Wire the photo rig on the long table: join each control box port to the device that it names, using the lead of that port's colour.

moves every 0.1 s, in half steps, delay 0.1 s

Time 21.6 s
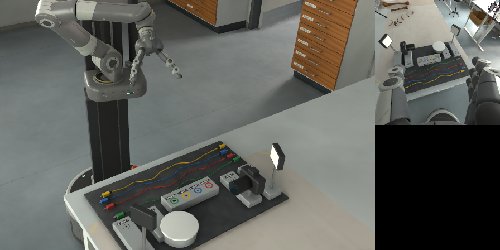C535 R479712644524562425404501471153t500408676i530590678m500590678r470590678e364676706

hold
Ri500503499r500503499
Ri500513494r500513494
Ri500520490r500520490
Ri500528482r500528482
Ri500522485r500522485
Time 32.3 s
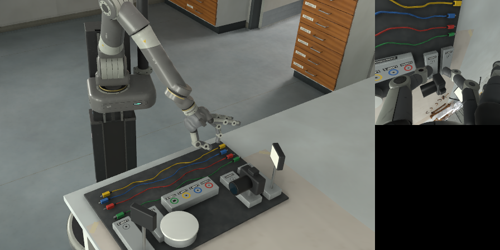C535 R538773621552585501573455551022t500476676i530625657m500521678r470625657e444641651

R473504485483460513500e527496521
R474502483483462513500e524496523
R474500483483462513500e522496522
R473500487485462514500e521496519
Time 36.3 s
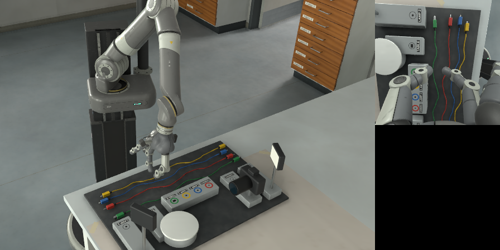C535 R480782582478596484443501582022t500476676i530625657m500521678r470625657e486652668

R441548443486498517500e571580481
R444548446486498517500e560580477
R447550449486500517500e552580475
R459548459487500515500e541572477
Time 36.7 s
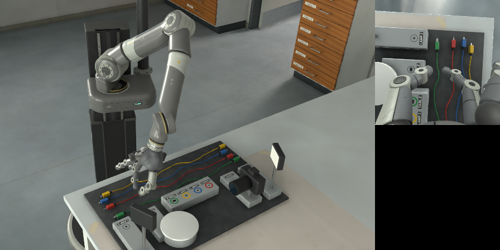C535 R467793569467591476443501582022t500476676i530625657m500521678r470625657e502670664

R469540471490500511500
R482534486491500508500
R493528496494500506500
R500518500496500505500
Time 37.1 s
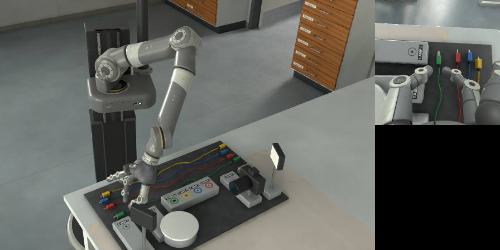C535 R459802562459586469443502582022t500476676i530625657m500521678r470625657e508683659

R502512501
hold
hold
hold
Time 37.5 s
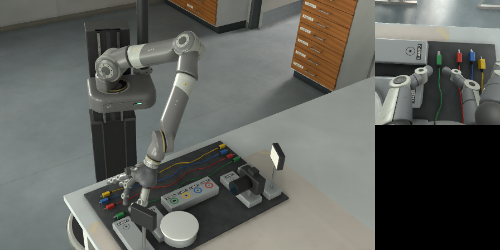C535 R459805562457584468443502582022t500476676i530625657m500521678r470625657e511687660

R489506496499490502500
R477514493500480500500
R468518490501474498500
R468518490500474500500e462470461
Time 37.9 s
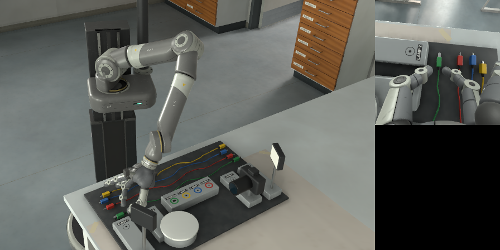C535 R457807561459584464437502577022t500476676i530625657m500521678r470625657e509685657

R478518495498484499500e477488474
R492516499498494499500e490500484
R500514500
R497516501
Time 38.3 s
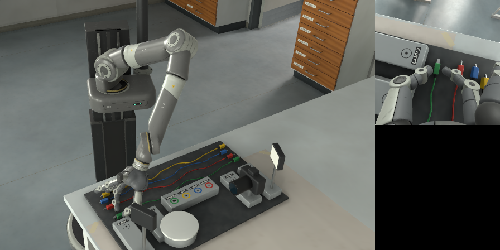C535 R453810560464584459427502568022t500476676i530625657m500521678r470627655e504681651

R497516501r500497503
Rt500504500m500495500
R501510498t500499500r500495505
Rt500499500m500494499
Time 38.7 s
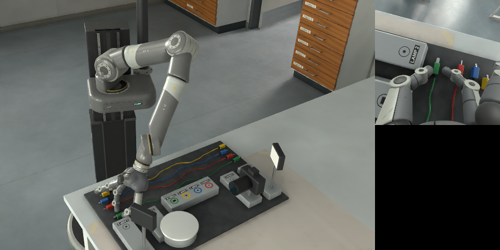C535 R452812560463584461427499568020t500478676i530625657m500521678r470631651e504683651

Rm500494499
Rm500495500
Rm500496500
Rt500500501m500499499
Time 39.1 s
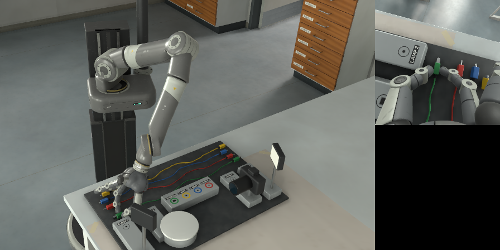C535 R452812560463584461427499568013t500478675i530625657m500514678r470631651e505683651

Rt500504499i500498502m500495497r500492507
Rt500507498i500493506m500490495r500491509
Rt500509497m500487495r500492508
Ri500492506r500493507
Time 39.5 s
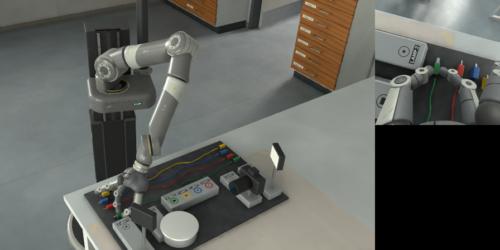C535 R452812560463584461427499568011t500479675i530623659m500513677r470631651e505683651

R500504500i500492506r500491509
R500498500t500508497i500492506m500488495r500490509
R498492499i500492505r500490509
R497486501t500509497i500492505
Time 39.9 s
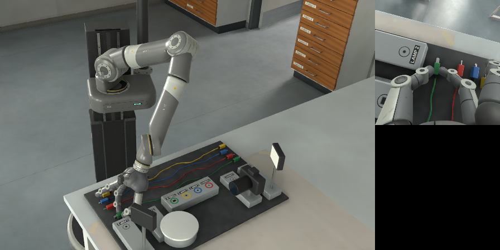C535 R452811560463584461427499568009t500480675i530613666m500512677r470627654e505683651

R498480499i500492505r500493506
R500476500i500492505r500492506
R499478502t500507498i500492504m500490496r500492506
R499484502t500504499i500495502m500494498r500492506
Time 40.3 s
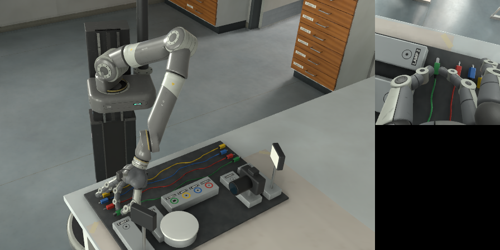C535 R452807560464584459427502568009t500480675i530603672m500512677r470619662e503679653

R500492500t500503499i500498500m500495499r500492505
Ri500501499r500492505
Ri500503499r500492505
Ri500503499r500493504
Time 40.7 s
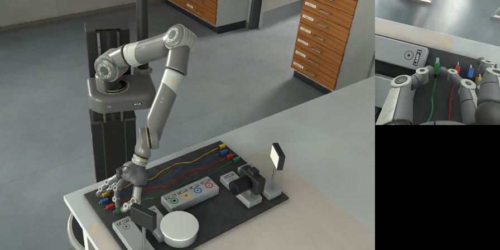C535 R452805560464584459427502568010t500479675i530598674m500513678r470609669e502677654

R500498500t500504499m500493497
R503484499504500495500t500505498i500498501m500491496r500494503
R505466497507500490500t500506498i500496502m500490496r500494503
R506450494512500483500t500507498m500489496r500494503
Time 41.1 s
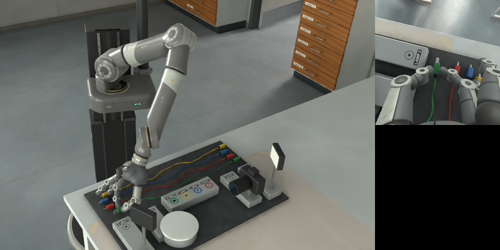C535 R452804560465585460427503568010t500479675i530601673m500513678r470602673e501675654

R511442493516500478500t500506498i500496502m500491496
R513450492519500475500t500507498i500497501m500490496
R515462492521500473500t500508497m500487495r500498501
R516472490522500471500t500510497m500485494
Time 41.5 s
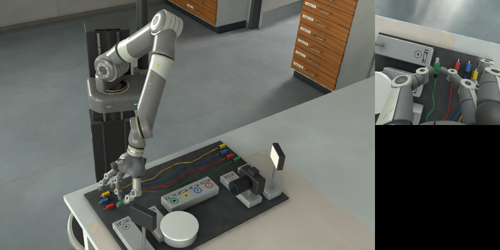C535 R455793559479593470428506569009t500480675i530596676m500512678r470596675e487661651

R518482491522500471500t500511496i500499500m500483493
R518488491522500471500t500512495m500481491
R518492489522500471500t500513495m500479490
R518496489522500471500
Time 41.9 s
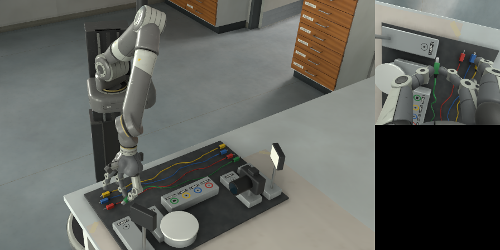C535 R459788558499599485430510571008t500480675i530594676m500512678r470595676e472656643

R518500489522500469500
R518500489522500469500
R518500491522500471500
R520502492522500471500
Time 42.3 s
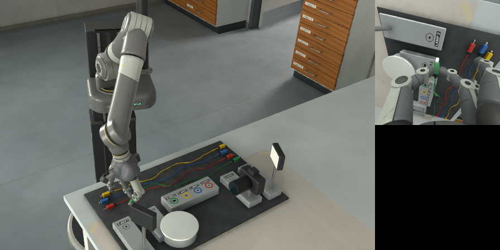C535 R464787556520598502432513573008t500481675i530594676m500512678r470595676e462659632

R520502492522500471500
R518502491524500472500
R518502491524500472500
R520502490524500472500
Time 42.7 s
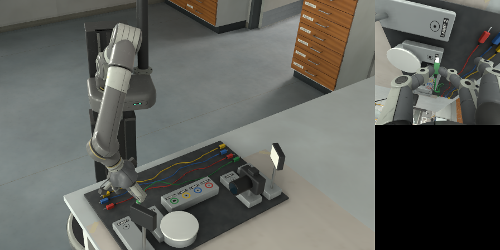C535 R468787554539590518435514575008t500481675i530594676m500512678r470595676e453666621

R520502492524500472500
R520506492524500472500
R520508492524500472500
R520514492524500472500
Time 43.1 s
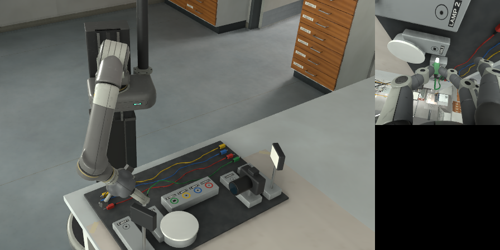C535 R473787552556576533438513577008t500481675i530594676m500512678r470595676e443678611

R518522491523500474500
R513534494518500478500
R507540498511500485500
R504534499507500492500t500511496m500482492
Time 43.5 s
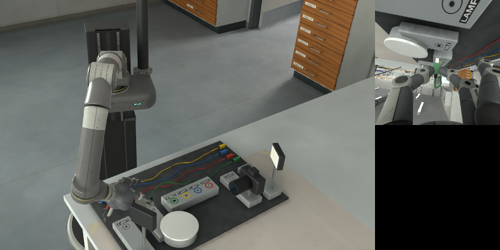C535 R477791551568558544439511579008t500481675i530594676m500512678r470595676e434695602

R503524499t500507498i500499501m500489495r500498501
R502516501501500498500t500505498m500491496r500499501
R501510503
R500506500501502498500
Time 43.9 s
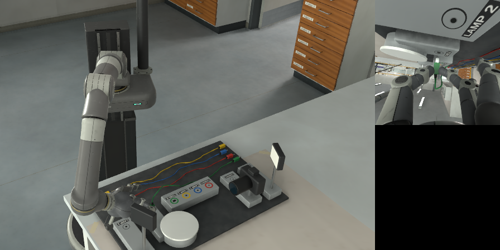C535 R478797551570554546440510579009t500480675i530594677m500512678r470594677e432702599

Ri500501500
R500500500500500500500
hold
hold
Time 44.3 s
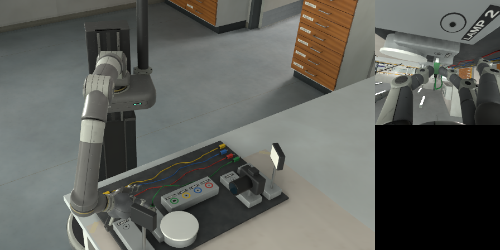C535 R478797551571553546440511579009t500480675i530595677m500512678r470594677e432703599

hold
R500506500505500504500t500508497i500500499m500487494r500501499
R499510502509502505500t500509497m500486494
R502512501
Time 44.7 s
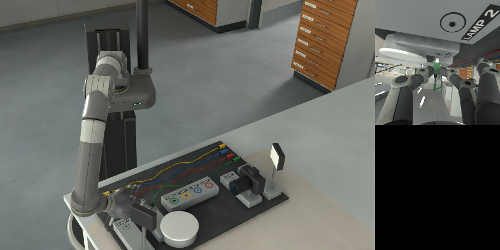C535 R478798551570554547440509579009t500480675i530595677m500512678r470594677e432704599

R500510500
R500508500
R500508500
R500506500
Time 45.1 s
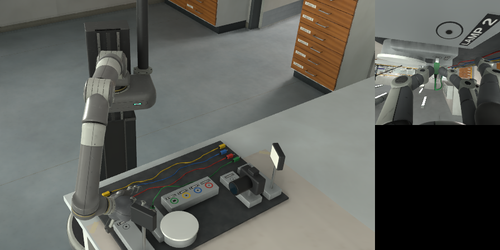C535 R478800551570553548440506580009t500480675i530595676m500512678r470595676e432706598

R500506500
Rt500511496m500483492
R500506500t500510497i500499501m500485494r500499501
Rt500509497m500486494
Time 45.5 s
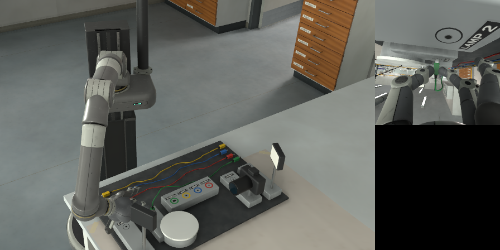C535 R478801551570553548440506580008t500480675i530595676m500512678r470595676e432707598

Rm500485493r500499500
Rt500511495m500481491
Rt500509496m500484493
R500502500t500514495i500502499m500478490r500502499
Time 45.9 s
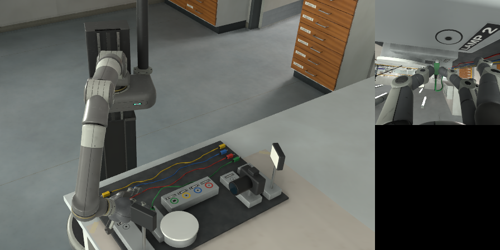C535 R478802551570553548441506580008t500481675i530594677m500512678r470594676e432707598

R502504501t500516493m500475487
R502508501t500519492i500501499m500471485r500501500
R502510501t500522490m500466480
R502510501t500526488m500461476
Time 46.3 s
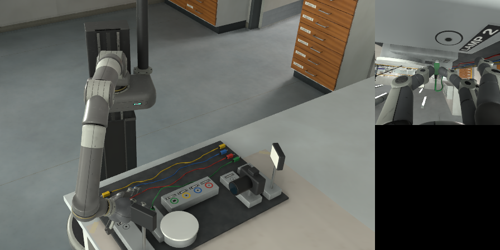C535 R478802551570553548441506580007t500481675i530595676m500512677r470595676e432708598

R502512501t500529485m500456471
R504514501t500532482m500452466
R504516501t500535480m500448461
R504518501i500500501r500499500
